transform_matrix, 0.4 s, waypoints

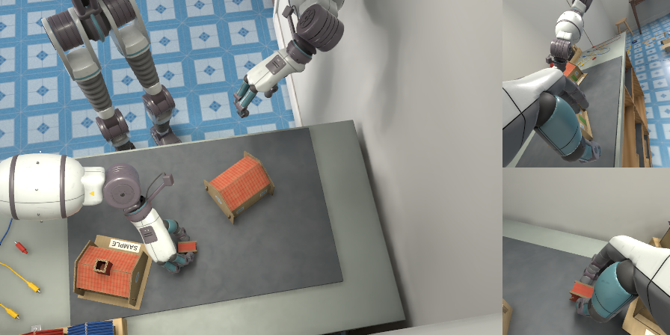R 692 -104 912, 17 38 -91, 91 -41 0, 23, tips 22 34 153, 30 78 154, 5 77 155. L 481 236 1037, 1 -20 -98, -10 98 -20, 69, tips 21 -13 153, 29 -103 154, 6 -103 154. Base. Camera 979 -133 2147, -29 22 -93, 53 85 3
right matrix: 0.369 0.914 0.171 0.692 0.829 -0.407 0.383 -0.104 0.420 0.000 -0.908 0.912; gripper: 0.023; thumb: 0.022 0.034 0.153; index: 0.030 0.078 0.154; middle: 0.005 0.077 0.155
left matrix: -0.995 -0.104 0.007 0.481 -0.104 0.975 -0.196 0.236 0.014 -0.196 -0.981 1.037; gripper: 0.069; thumb: 0.021 -0.013 0.153; index: 0.029 -0.103 0.154; middle: 0.006 -0.103 0.154
base: 0.000 0.000 0.000

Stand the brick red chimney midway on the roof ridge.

right matrix: 0.022 0.964 0.263 0.681 0.980 -0.073 0.185 -0.074 0.198 0.254 -0.947 0.980; gripper: 0.009; thumb: 0.022 0.043 0.151; index: 0.030 0.073 0.153; middle: 0.006 0.074 0.153
left thumb: 0.021 -0.014 0.153; middle: 0.007 -0.102 0.154
